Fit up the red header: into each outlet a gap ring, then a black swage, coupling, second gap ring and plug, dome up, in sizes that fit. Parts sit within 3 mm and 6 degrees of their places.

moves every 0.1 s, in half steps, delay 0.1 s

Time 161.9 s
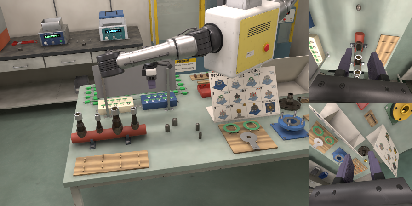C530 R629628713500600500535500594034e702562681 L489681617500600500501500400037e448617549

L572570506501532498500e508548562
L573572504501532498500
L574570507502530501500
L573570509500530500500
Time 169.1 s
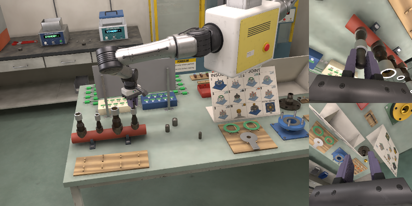C530 R629628713500600500535500594034e702562681 L459705613500600500422500438021e448611548

L500506500
L500502500
hold
hold
L500504500500500500517
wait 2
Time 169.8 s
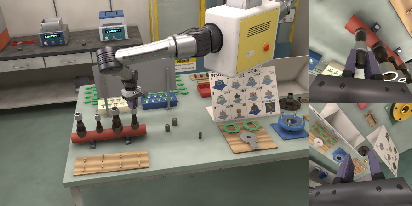C530 R629628713500600500535500594034e702562681 L459707613500600500422500438021e448612549

hold
L500502500
hold
hold
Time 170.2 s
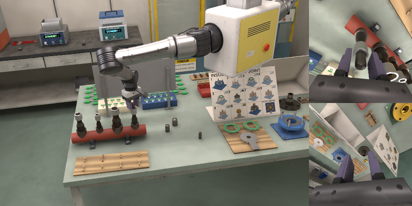C530 R629628713500600500535500594034e702562681 L459707613500600500422500438038e448612549

hold
L500474500500500500495
L506448499
L524432496
L549434493e501472479
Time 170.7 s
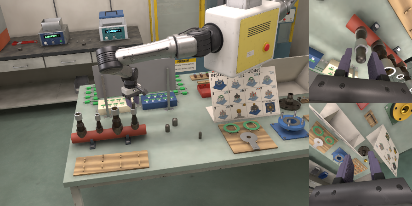C530 R629628713500600500535500594034e702562681 L460702613500600500422500438033e448610546

L575470491
L591514487
L598544487
L596552488
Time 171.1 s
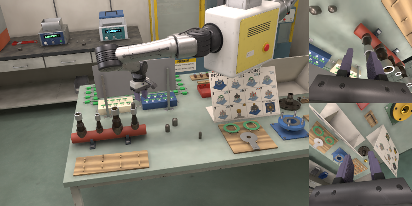C530 R629628713500600500535500594034e702562681 L474695611500600500422500438033e448609545

L591554487
L591556487
L593556488
L590556489e515566562
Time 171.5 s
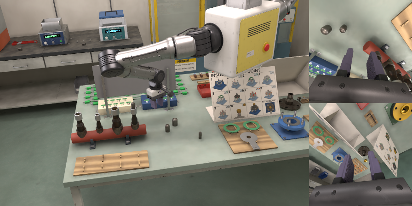C530 R629628713500600500535500594034e702562681 L495707609500600500422500438033e448619556

L590556489e521570561
L591556487e529580554
L591556487e537584550
L591556487e544584547
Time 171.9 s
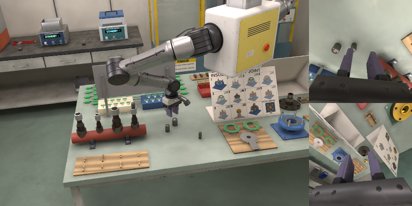C530 R629628713500600500535500594034e702562681 L515719606500600500422500438033e453636569

L590554489e550584544
L589554488e556582538
L586554488e561578534
L580550489e561568527
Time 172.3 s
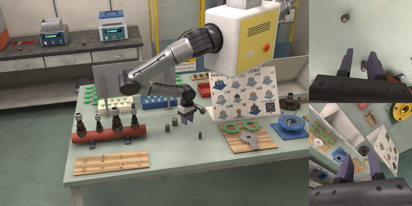C530 R629628713500600500535500594034e702562681 L535732604500600500422500438033e464654579

L565538491e552554519
L545526493e537536512
L522514495
hold
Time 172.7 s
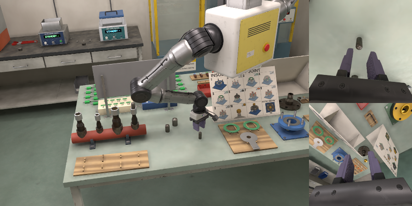C530 R630628713500600500535500594034e702562681 L550740602500600500422500438033e475666584

hold
hold
hold
L500520500
L500540500
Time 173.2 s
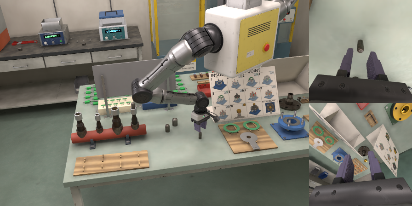C530 R629628713500600500535500594034e702562681 L551741602500600500422500438033e475667584

R500500500 L502546501
L502540501
L499532502e510508504
L498522499
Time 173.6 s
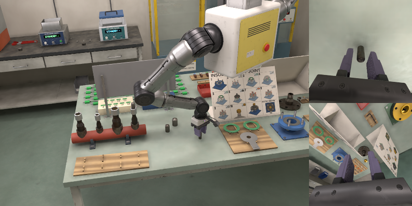C530 R629628713500600500535500594034e702562681 L551750602500600500422500438033e478670583

L500510500
hold
hold
hold
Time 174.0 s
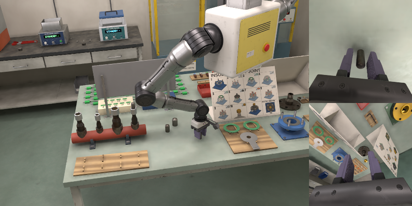C530 R629628713500600500535500594034e702562681 L551753602500600500422500438033e479671583

hold
L500500500500500500479
hold
hold
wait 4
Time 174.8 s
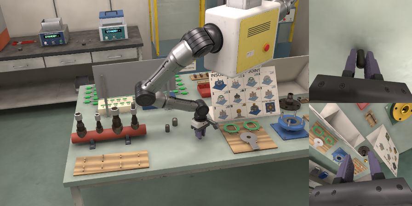C530 R629628713500600500535500594034e702562681 L551753602500600500422500438017e479671583

hold
L500500500500500500495
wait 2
L494478501
L483454501
L454442501e453456492
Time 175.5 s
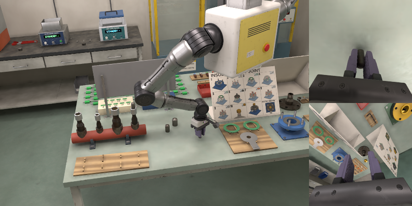C530 R630628713500600500535500594034e702562681 L550750602501600500422501438016e478670583

L428440501e437436484
L412442503e433426471
L410446504e437424465
L412448503e443424456
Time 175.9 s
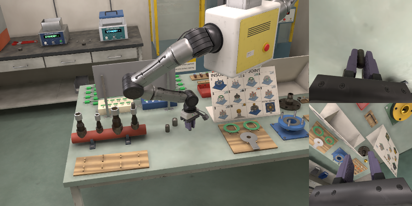C530 R629628713500600500535500594034e702562681 L534737602500600500422501438016e466657579

L411446502e452430434
L410446504e458430428
L410448504e463426439
L409448506e469422445
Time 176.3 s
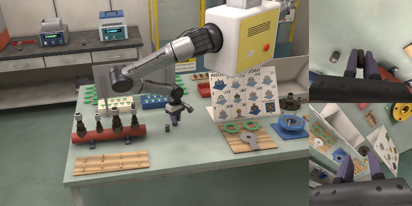C530 R629628713500600500535500594034e702562681 L514725603501600500422501438016e455641566

L410448504e476424444
L408448503e483428442
L410448504e488434440
L410448504e494440442
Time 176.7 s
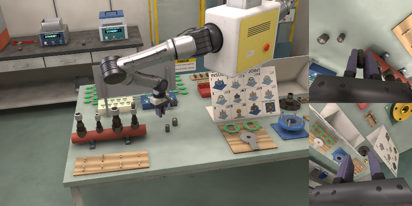C530 R629628713500600500535500594034e702562682 L494713604501600500422501438016e449625553

L410448504e499448445
L410448504e503456450
L408450503e506462454
L405454504e506466461
